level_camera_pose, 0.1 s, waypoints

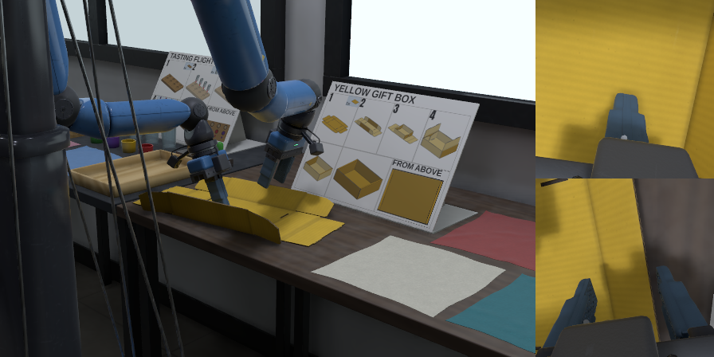R 14 494 1634, -32 94 13, 55 7 83, 61. L -100 534 1550, 32 93 -20, -54 0 -84, 0. Base. Camera 553, 0 29 96, 100 -1 0
R503624658468594513555507583061 L475634638532593480446500416000 B500500500

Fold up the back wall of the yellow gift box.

R504629659469594512556508582061 L475636637531593480445500416000 B499501500
